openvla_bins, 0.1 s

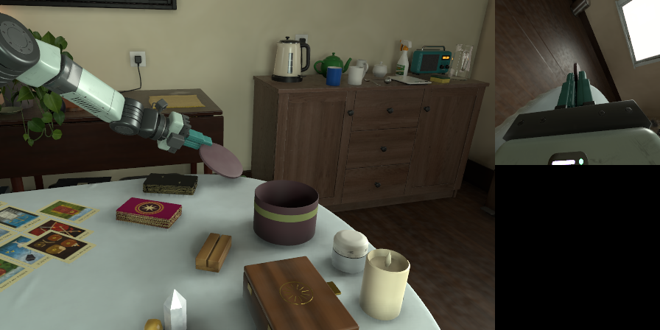R -115 -59 1101, 81 27 53, 54 -70 -47, 8. Camera 446, 3 -93 -37

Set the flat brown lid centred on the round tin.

129 124 126 126 130 123 1
